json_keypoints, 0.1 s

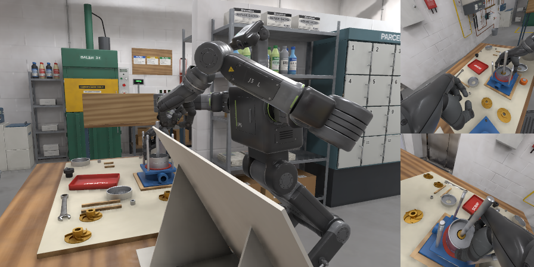R 438 -9 100, 2 26 -97, 100 3 3, 47, tips 16 5 125, 15 89 125, 6 45 63, -10 43 56, -22 42 50. L 439 251 233, -17 -30 -94, -87 50 0, 2, tips 18 -34 107, 18 -59 108, 7 -44 74, -10 -40 66, -21 -39 60. Base. Camera 647 971 343, -35 -92 -16, -93 36 1
{"right": {"points": [435.8, -40.1, 216.3, 404.3, -10.2, 99.5, 471.1, -8.1, 101.2], "thumb": [16.1, 4.9, 124.8], "index": [14.8, 88.7, 125.5], "middle": [6.4, 45.0, 62.7], "ring": [-10.2, 42.9, 55.7], "little": [-22.1, 42.2, 50.5]}, "left": {"points": [459.2, 287.2, 345.6, 429.0, 256.5, 233.0, 448.1, 245.5, 233.1], "thumb": [17.8, -34.4, 106.8], "index": [18.2, -59.0, 107.6], "middle": [6.6, -43.8, 74.4], "ring": [-10.0, -40.4, 65.6], "little": [-21.4, -39.3, 59.7]}, "base": [0.0, 0.0, 0.000]}

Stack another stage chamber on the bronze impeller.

{"right": {"points": [435.5, -40.3, 214.9, 411.3, -10.2, 98.4, 463.4, -8.6, 99.6], "thumb": [16.1, 7.1, 124.8], "index": [14.7, 85.9, 125.4], "middle": [6.3, 45.0, 62.7], "ring": [-10.4, 43.3, 55.7], "little": [-21.7, 42.2, 50.4]}, "left": {"points": [459.3, 287.1, 345.4, 429.2, 256.5, 232.8, 448.3, 245.5, 232.8], "thumb": [17.7, -34.4, 106.8], "index": [18.0, -58.8, 107.5], "middle": [6.6, -43.9, 74.6], "ring": [-10.0, -39.6, 65.0], "little": [-20.7, -39.1, 59.6]}, "base": [0.1, 0.2, 0.000]}
